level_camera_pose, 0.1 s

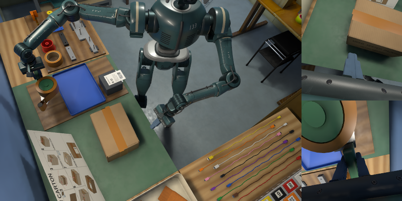R -508 1086 724, 0 100 2, -88 0 -47, 22. L 128 1091 456, -50 82 -29, -50 0 86, 0. Base. Camera 1268, 9 87 49, 99 -11 0
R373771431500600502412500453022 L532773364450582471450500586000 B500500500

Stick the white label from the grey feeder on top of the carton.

R373771431500600501412501453000 L532773364450582472450500586000 B486479528
